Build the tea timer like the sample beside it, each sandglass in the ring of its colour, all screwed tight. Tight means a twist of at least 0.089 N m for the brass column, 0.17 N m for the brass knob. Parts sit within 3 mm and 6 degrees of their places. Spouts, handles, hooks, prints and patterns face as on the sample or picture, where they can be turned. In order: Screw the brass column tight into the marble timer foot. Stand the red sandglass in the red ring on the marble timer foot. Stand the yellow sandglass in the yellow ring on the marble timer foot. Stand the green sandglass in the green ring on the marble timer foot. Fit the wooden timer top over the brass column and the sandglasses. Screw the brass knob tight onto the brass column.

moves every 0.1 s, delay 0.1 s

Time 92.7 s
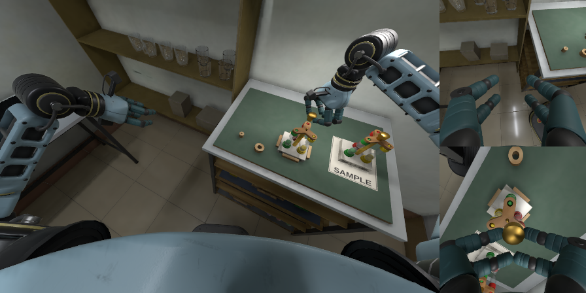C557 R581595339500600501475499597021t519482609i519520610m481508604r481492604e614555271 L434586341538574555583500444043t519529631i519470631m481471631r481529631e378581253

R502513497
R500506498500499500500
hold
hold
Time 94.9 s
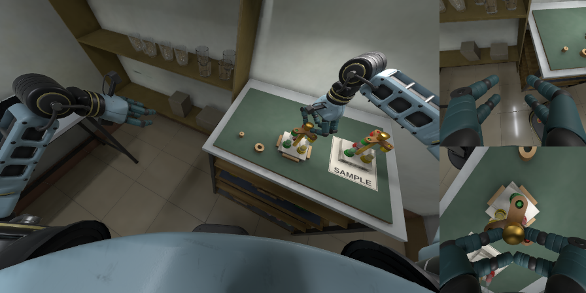C557 R581603338498600501473499596021t519482609i519520610m481508604r481492604e615557268 L434586341538574555583500444043t519529631i519470631m481471631r481529631e378581253

R500500491499544501500
R498500489499559501500
R496500488498568501500
R494499488498572501500
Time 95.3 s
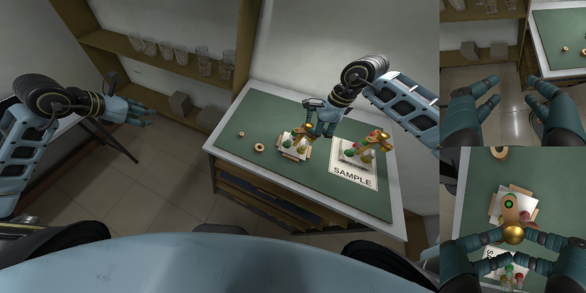C557 R581603335498600501534500594021t519482609i519520610m481508604r481492604e616558266 L434586341538574555583500444043t519529631i519470631m481471631r481529631e378581253

R492499489498572501500
R490499491498573500500
R489499493498573500500
R488499496498573500500
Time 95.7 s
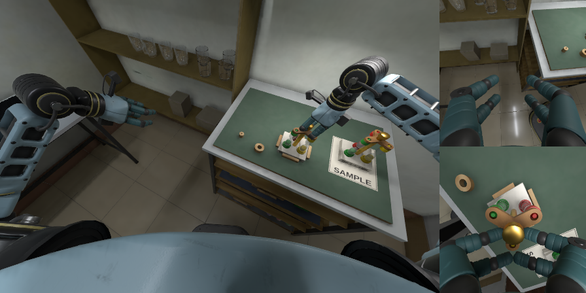C557 R578603332498600501593502536021t519482610i519520610m481508604r481492604e616558265 L434586341538574555583500444043t519529631i519470631m481471631r481529631e378581253

R488500499499573501500
R488500501499573501500e496501507
R489500504499573501500
R490499506498573501500
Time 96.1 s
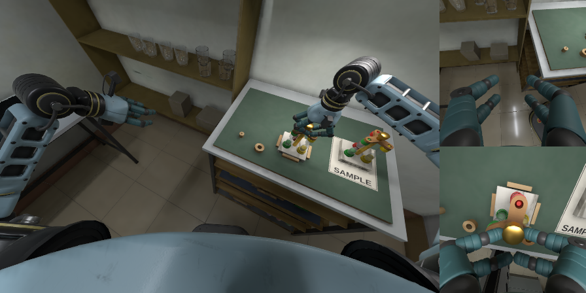C557 R574603333498600501588502452021t519482610i519520610m481508604r481492604e615559267 L435586341538574555583500444043t519529631i519470631m481471631r481529631e378581253

R492499508498573501500
R494499509498573501500
R497500510499573501500
R499500510499573500500
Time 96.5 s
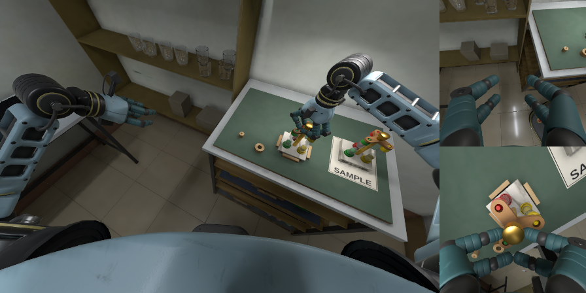C557 R572603336497600501510501401021t519482610i519520610m481508604r481492604e613561271 L435586341538574555583500444043t519529631i519470631m481471631r481529631e378581252

R502500510499573500500
R504500510499573501500
R507500509499573501500
R509500507499573501500
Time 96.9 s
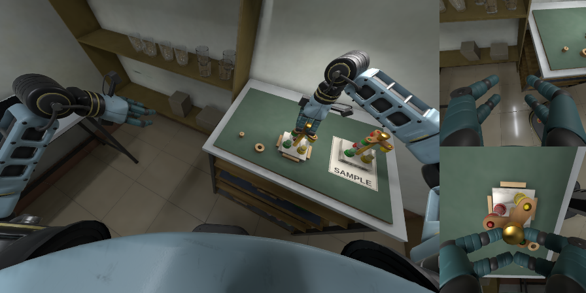C557 R573603340498600501431499428021t519482610i519520610m481508604r481492604e611562273 L435586341538574555583500444043t519529631i519470631m481471631r481529631e378581252

R510500505498573501500
R511500502498573501500
R512500500498573501500
R512500497498573500500e503499496
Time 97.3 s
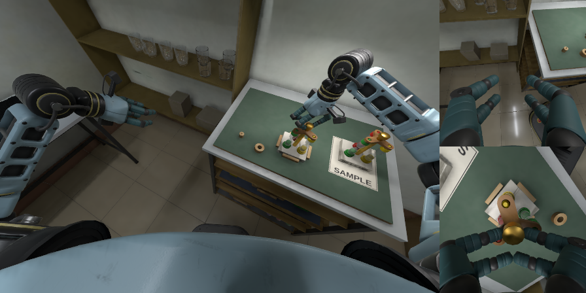C557 R577603341497600501400497506021t519482609i519520610m481508604r481492604e610563273 L434586341538574555583500444043t519529631i519470631m481471631r481529631e378581252

R511500495499573500500
R510500493499569500500
R506500494500549501500
R503500496500526501500
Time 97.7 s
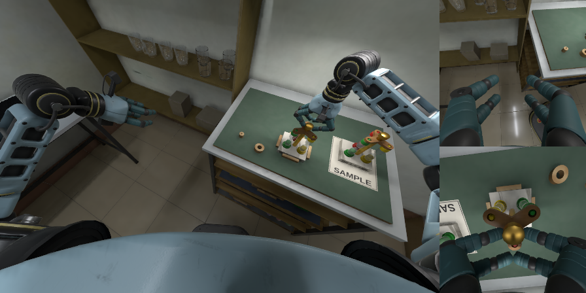C557 R580603340498600501426498567021t519482609i519520610m481508604r481492604e612563271 L434586341538574555583500444043t519529631i519470631m481471631r481529631e378581252

R501500497500509500500
hold
hold
hold
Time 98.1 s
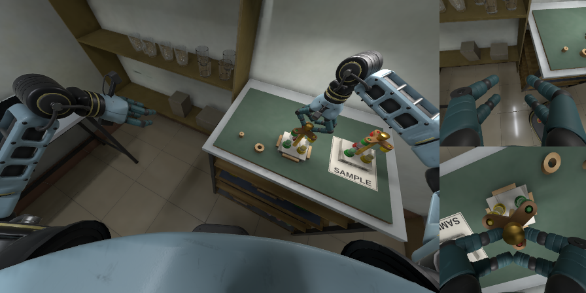C557 R580603340498600501432498573022t519482609i519520610m481508604r481492604e612563270 L434586341538574555583500444043t519529631i519470631m481471631r481529631e378581252

Rt500504498i500493496
R499500499500498500500t500499500i500499500
R499500499500496500500t500498500i500502500m500502500r500498500
R499500500501494500500t500496500i500504500m500504500r500496500
R498500500501488500500t500493501i500507501m500512503r500487503
R497499501501479500500t500492501m500513504r500486504
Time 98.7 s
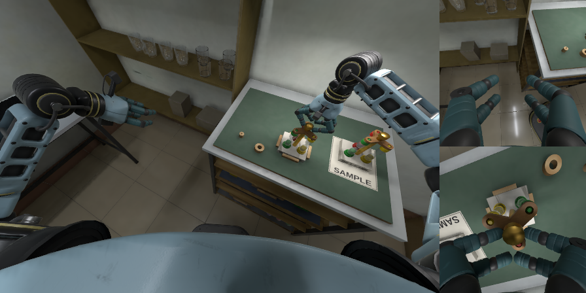C557 R580603340497600501427498568030t519478610i519524610m481512605r481488604e612563271 L435586341538574555583500444043t519529631i519470631m481471631r481529631e378581252

R495499503501461499500t500496500i500502499m500512504r500488504
R492499503501444499500t500500499i500499499
R489499502502432499500m500504502r500496502
R488499500502428500500
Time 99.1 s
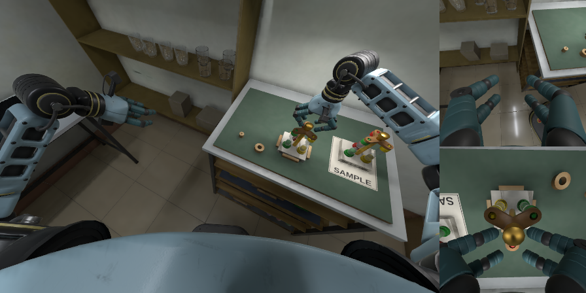C557 R578603341498600501404498528035t519475610i519526610m481523608r481477608e611563273 L434586341538574555583500444043t519529631i519470631m481471631r481529631e378581252

R488499498502427500500
R489499495502427499500
R490499493502426499500m500501500
R491499490502426499500
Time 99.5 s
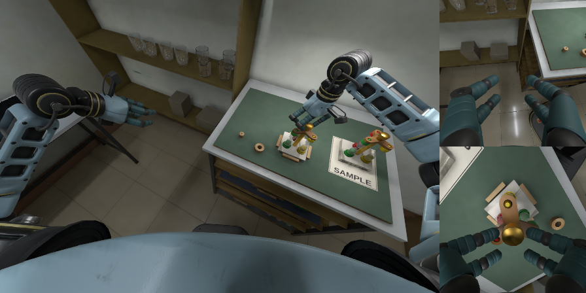C557 R574603340498600501423499436034t519475609i519525610m481524609r481476609e611562273 L435586341538574555583500444043t519529631i519470631m481471631r481529631e378581252

R493500489501426500500
R496500487501427500500
R498500487502427500500
R501499487502427499500
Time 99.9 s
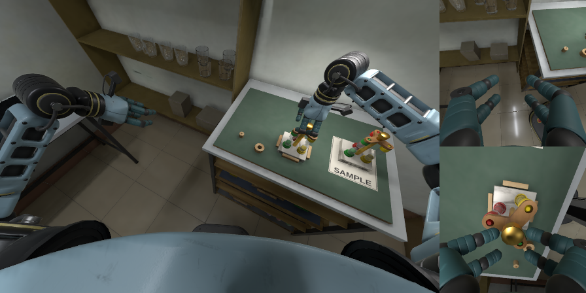C557 R572603337498600501489500401034t519475609i519525610m481525609r481476609e612561271 L435586341538574555583500444043t519529631i519470631m481471631r481529631e378581252

R504499487502426499500
R506500489502426499500
R508500490501427500500
R510500492501427500500
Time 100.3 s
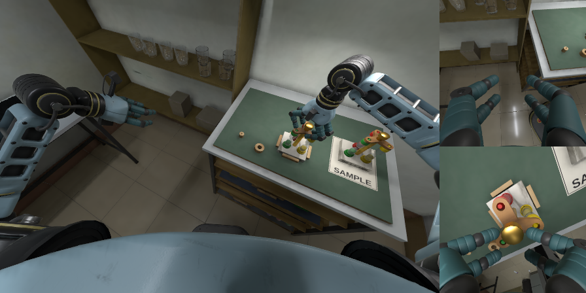C557 R573603333498600501577502436034t519475609i519525610m481525609r481476609e615560268 L435586341538574555583500444043t519529631i519470631m481471631r481529631e378581253

R512500494501427499500
R512500497502426499500
R512500499502426499500e504493495
R512499502502426500500
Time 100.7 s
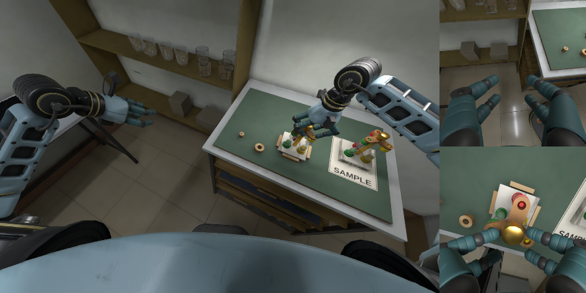C557 R577604332498600501598502517034t519475609i519525610m481525609r481476609e616559265 L434586341538574555583500444043t519529631i519470631m481471631r481529631e378581253

R511499504501427500500
R510499506502427499500
R507500508502426499500
R505500510502426499500
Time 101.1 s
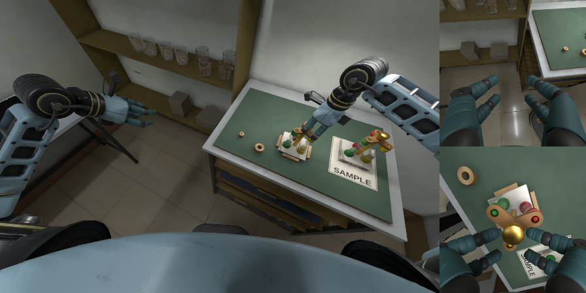C557 R581603334498600501550500586034t519475609i519525610m481525609r481476609e616558266 L434586341538574555583500444043t519529631i519470631m481471631r481529631e378581253

R503500511502426499500
R500499511502430499500
R499499507501451500500
R499499503500474500500
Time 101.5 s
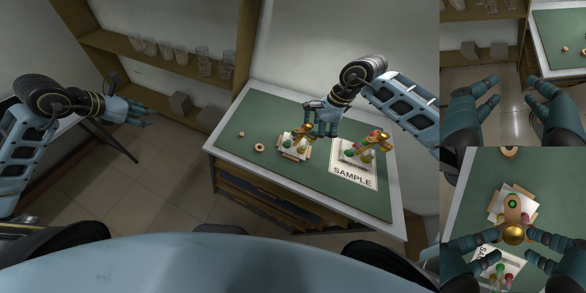C557 R581603338498600501479498598034t519475609i519525610m481525609r481476609e615558268 L434586341538574555583500444043t519529631i519470631m481471631r481529631e378581252

R500500500500491500500
hold
hold
hold
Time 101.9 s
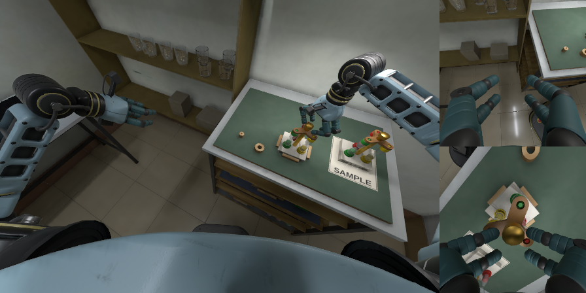C557 R581604338498600501466498594034t519475609i519525610m481525609r481476609e615558269 L435586341538574555583500444043t519529631i519470631m481471631r481529631e378581253

R499499499500501500500t500510500i500489499m500490500r500505500
R499499499500502500500
R499499499500504500500t500505500i500493499m500495500r500505500
R500499498500506500500t500499499i500501499m500496500r500505500
R500500497500511500500r500505500
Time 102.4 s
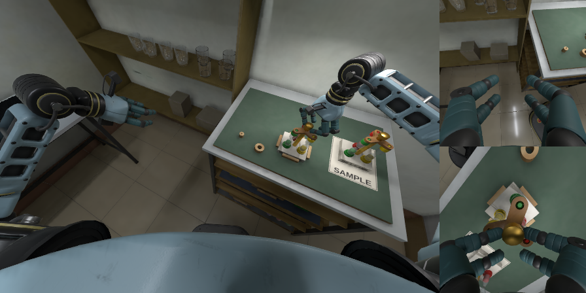C557 R581603338498600501470499595024t519480610i519520611m481517609r481481609e615558269 L434586341538574555583500444043t519529631i519470631m481471631r481529631e378581253

R500500496500518500500t500505497i500493496m500495497r500504498
R500500493499536500500t500512493i500483489m500487490r500512491
R500499490499554500500t500517488i500476481m500481482r500518483
R498499488499567501500t500517487i500476479m500483484r500517484
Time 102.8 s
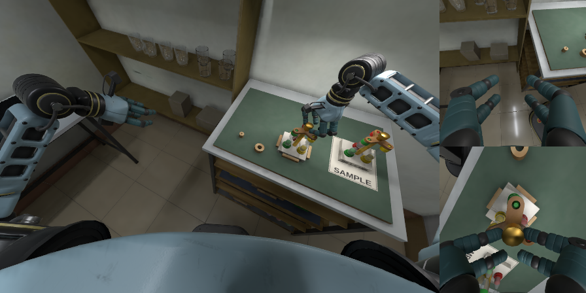C557 R581604336498600501506499600021t519482609i519519609m481506602r481492602e615558267 L434586341538574555583500444043t519529631i519470631m481471631r481529631e378581252

R496499488499572501500t500516489i500477481m500491494r500509494
R493499489498574501500t500514491i500479484m500495500r500505499
R491499490498574501500t500513492i500480486m500497501r500503500
R490499492498574501500t500512493i500482488m500498500r500502499e499499502
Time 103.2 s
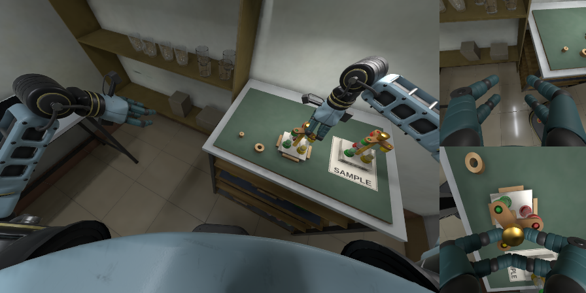C557 R580604333498600501572501569020t519482609i519519609m481504602r481493602e616559265 L434586341538574555583500444043t519529631i519470631m481471631r481529631e378581252

R489499495498574501500t500511494i500484490m500499500r500501499
R488499497498574501500t500510495i500485491m500501500r500500499
R488499499498574501500t500509495i500486492m500501501r500499500
R489499502499574501500t500508495i500487493m500502501r500499501
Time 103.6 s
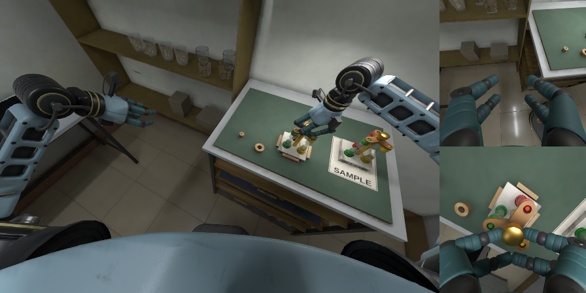C557 R576604332498600501599502488021t519482609i519519609m481505603r481492604e616559267 L435586341538574555583500444043t519529631i519470631m481471631r481529631e378581252

R490499505499574501500i500488493r500499501
R491499507499574501500r500499501
R493500508498574501500
R495500509498574501500
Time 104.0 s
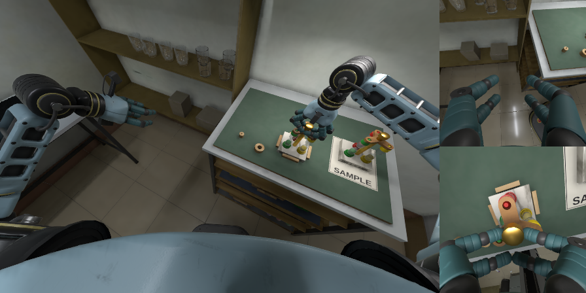C557 R572603335497600501545502411021t519482609i519519610m481507604r481491605e613561270 L434586341538574555583500444043t519529631i519470631m481471631r481529631e378581252

R498500510498574500500
R500500510499574500500
R503500510499574500500t500509495i500487493m500499500r500501499e495500507
R505500509499574500500
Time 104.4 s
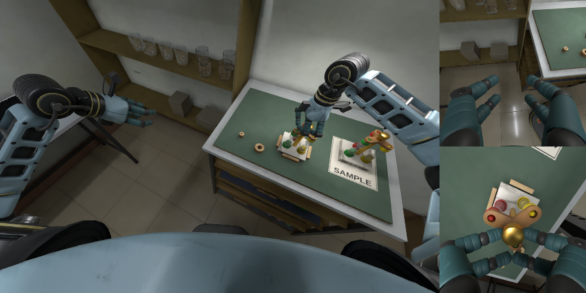C557 R572603338498600501471500404021t519482609i519519610m481507604r481491605e611562273 L434586341537574555583500444043t519529631i519470631m481471631r481529631e378581252

R507500507499574501500i500487492
R509500505499574501500
R510500503499574501500
R511500501498574500500
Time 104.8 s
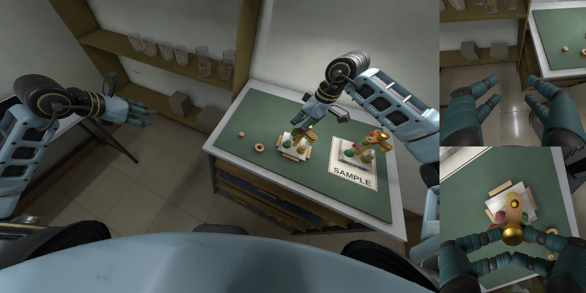C557 R575604341497600501408498461021t519482609i519519610m481506604r481491604e611562273 L434586341537574555583500444043t519529631i519470631m481471631r481529631e378581252

R511500499498574500500
R511500496498574500500
R510500494499571500500
R506500495500550500500
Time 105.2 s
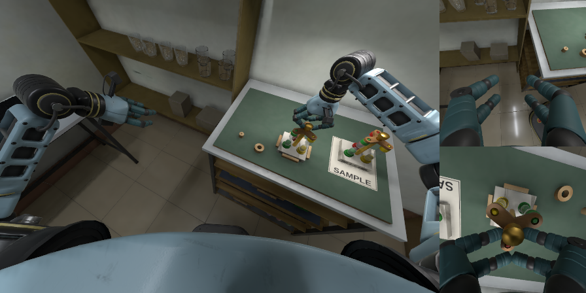C557 R579604341498600500416498554021t519482609i519519610m481506604r481491604e611563272 L434586341538574555583500444043t519529631i519470631m481471631r481529631e378581252

R503500496500527500500
Rt500508495i500488493m500501500r500499500
hold
hold
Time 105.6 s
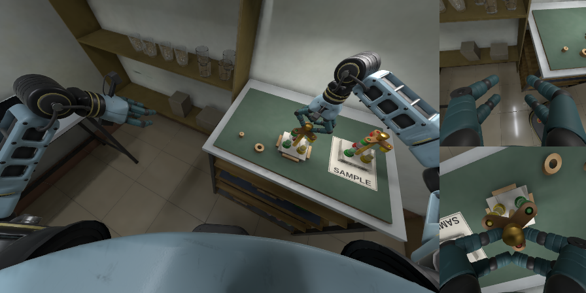C557 R580604340498600501431498572021t519482609i519519610m481506604r481491604e612563271 L434586341538574555583500444043t519529631i519470631m481471631r481529631e378581252

Ri500487493r500501500
Rt500504498i500493497r500501500
R499500500500498500500t500499500i500500499r500501500
R499500500500497500500t500498500i500502500m500502500r500497500
R499500500500496500500t500496500i500504500m500504501r500495501
R499500500501491500500t500493501i500507501m500514503r500488503
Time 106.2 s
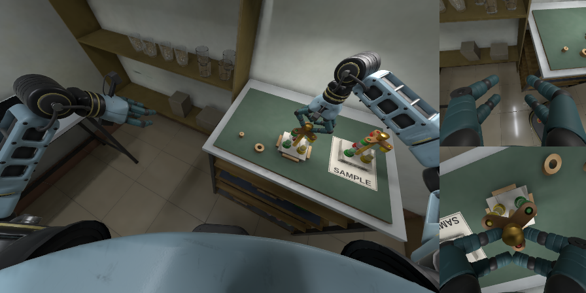C557 R580604340498600500429498570026t519479609i519522610m481508604r481489604e612563271 L435586341538574555583500444043t519529631i519470631m481471631r481529631e378581253

R498499501501484500500t500493501m500514504r500488504
R496499502501470500500t500497500i500502499m500513503r500490503
R493499502501452500500m500508503r500493503
R490499502502438499500t500501499
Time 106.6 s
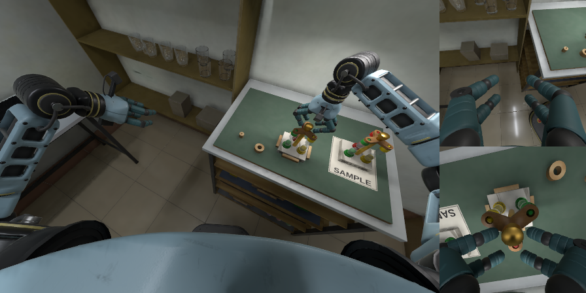C557 R579604341498600501415497552035t519474610i519526610m481521608r481478608e611563272 L434586341538574555583500444043t519529631i519470631m481471631r481529631e378581252

R489499501502430499500
R489499498502427499500
R489499496502427499500
R490500493502427499500
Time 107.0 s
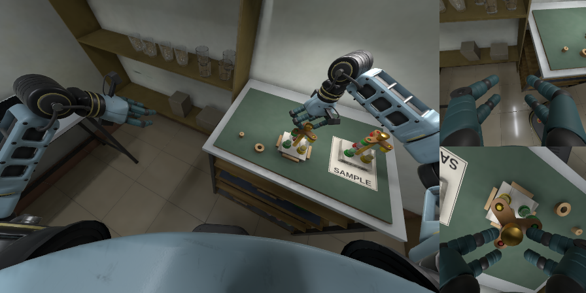C557 R575604341498600501404498473034t519475609i519525609m481524609r481476609e611563273 L435586341538574555583500444043t519529631i519470631m481471631r481529631e378581252

R491500491501427499500
R493499490501427500500
R495499488501426500500
R498499487502426500500
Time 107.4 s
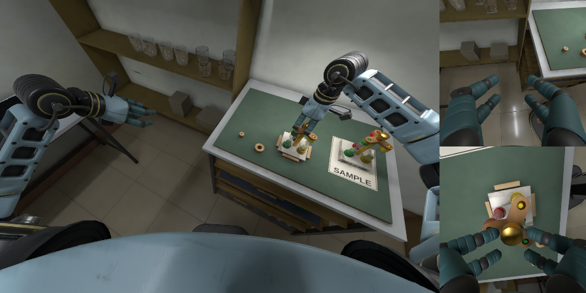C557 R572604339498600501458500409034t519475609i519525609m481524609r481475609e611562272 L435586341538574555583500444043t519529631i519470631m481471631r481529631e378581252

R500500487502427499500
R503500488502427499500
R505500489501427499500
R507500490501426500500
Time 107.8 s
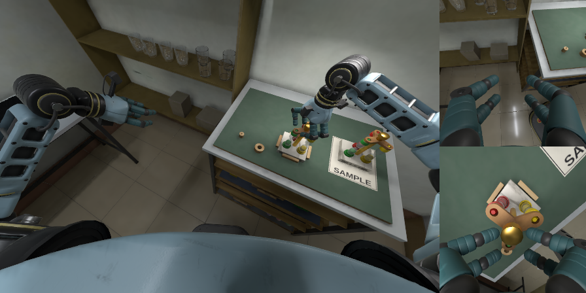C557 R572604335498600501542502409034t519475609i519525609m481524609r481475609e614561269 L435586341538574555583500444043t519529631i519470631m481471631r481529631e378581252

R509500491501427500500
R510500493502427500500
R512500495502427499500e506493492
R512500498502426499500
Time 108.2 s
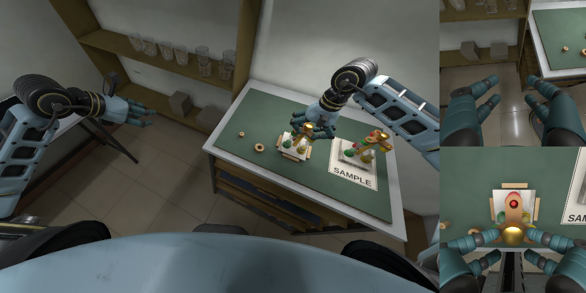C557 R576604332498600501599502485034t519475609i519525609m481524609r481475609e616559266 L435586341538574555583500444043t519529631i519470631m481471631r481529631e378581252

R512499501502426499500
R511499504501427500500
R510499506501427500500
R508500508502427499500
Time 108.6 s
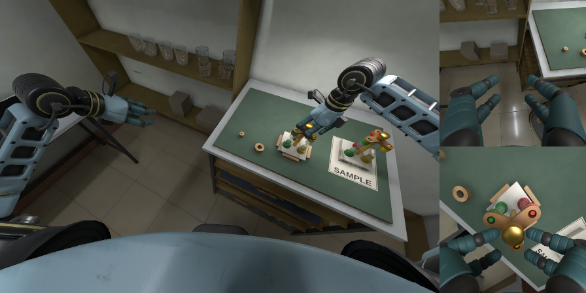C557 R580604333497600501576502566034t519475609i519525609m481524609r481475609e616558265 L434586341538574555583500444043t519529631i519470631m481471631r481529631e378580253

R506500509502426499500
R503500510502426499500
R501499510502427499500
R499499508502440500500
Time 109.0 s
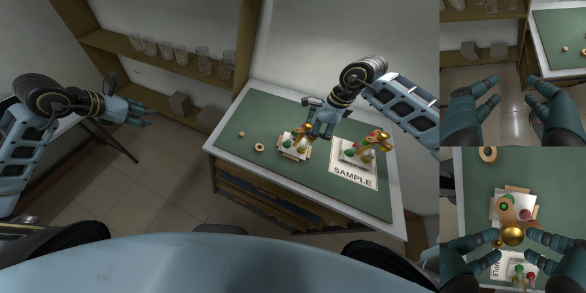C557 R581604336498600501509499600034t519475609i519525609m481524609r481475609e615558268 L434586341538574555583500444043t519529631i519470631m481471631r481529631e378580253

R499499505501463500500
hold
hold
hold
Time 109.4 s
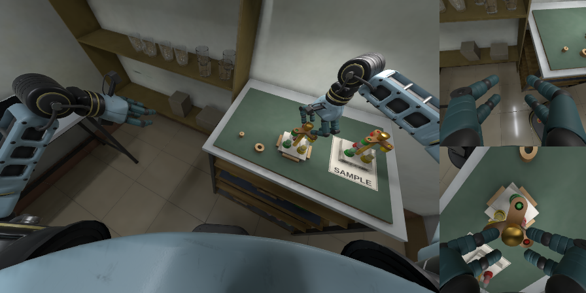C557 R581604338497600501467498594034t519475609i519525609m481524609r481475609e614558269 L435586341538574555583500444043t519529631i519470631m481471631r481529631e378580253

hold
Rt500506500i500494500m500495500r500506500
R500500498500502500500t500510500i500490500r500510500
R500500498500503500500t500505500i500493500m500495500r500505500
R501499498500506500500t500499500i500497500m500495500r500505500
